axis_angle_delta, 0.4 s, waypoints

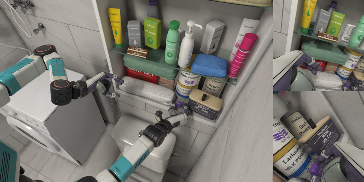R 774 96 1014, 43 86 -26, 89 -46 -5, 20, tips 16 32 122, 23 67 123, 7 68 123, -8 29 64, -17 31 57. L 514 165 1185, 74 -37 -56, -48 -87 -7, 50, tips 15 -15 122, 24 -80 123, 6 -80 123, -9 -32 79, -18 -32 70. Camera 465 -319 1755, 16 61 -78, 94 -32 -6

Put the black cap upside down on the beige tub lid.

right position: 0.0 0.0 -0.2; rotation: 0.02 0.25 0.97 0.1; gripper: 2.1; thumb: 0.0 -0.1 0.0; index: 0.0 0.1 0.0; middle: 0.0 0.1 0.0; ring: 0.0 -0.1 0.0; little: 0.1 0.0 0.1
left position: 0.0 0.0 0.0; thumb: 0.0 0.0 0.0; index: 0.0 -0.1 0.0; middle: 0.0 0.0 0.0; ring: 0.0 0.0 -0.1; little: 0.1 0.0 0.1
